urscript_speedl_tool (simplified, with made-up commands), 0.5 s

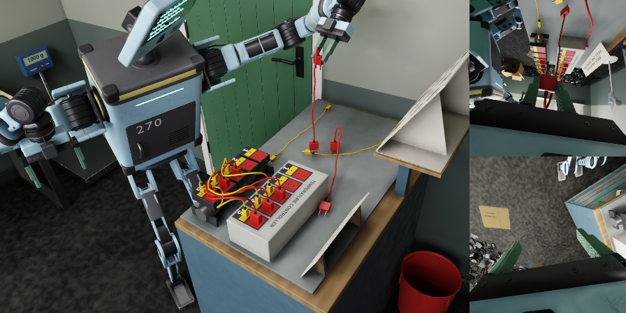R -536 626 822, 0 100 0, 85 0 52, 110. L 217 557 1230, -54 70 -46, 64 0 -77, 31. Base. Camera 936, -7 60 80, 99 11 0

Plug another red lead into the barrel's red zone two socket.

right: speedl(in_tool([0.000, 0.000, 0.000, 0.00, 0.00, 0.00]), a=5)
right: rq_move(0)
left: speedl(in_tool([0.033, 0.020, 0.037, 0.05, 0.01, 0.03]), a=5)
left: rq_move(214)
set_base([0.000, 0.000, 0.000])
